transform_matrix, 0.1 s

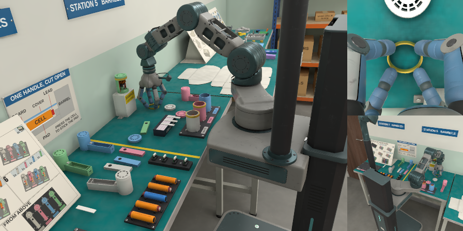R 614 -150 22, 0 0 -100, 56 83 0, 45, tips 0 -32 158, 31 0 157, 0 32 157, -31 0 157. Base. Camera -200 849 592, 51 -73 -45, -84 -54 -8
matrix: -0.831 0.556 -0.004 0.614 0.556 0.831 0.000 -0.150 0.003 -0.002 -1.000 0.022; gripper: 0.045; thumb: 0.000 -0.032 0.158; index: 0.031 0.000 0.157; middle: 0.000 0.032 0.157; ring: -0.031 0.000 0.157
base: 0.000 0.000 0.000

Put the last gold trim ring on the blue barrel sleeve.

matrix: -0.832 0.555 -0.003 0.614 0.555 0.832 0.000 -0.150 0.003 -0.002 -1.000 0.018; gripper: 0.043; thumb: 0.000 -0.031 0.158; index: 0.027 0.000 0.157; middle: 0.000 0.033 0.157; ring: -0.027 0.000 0.157
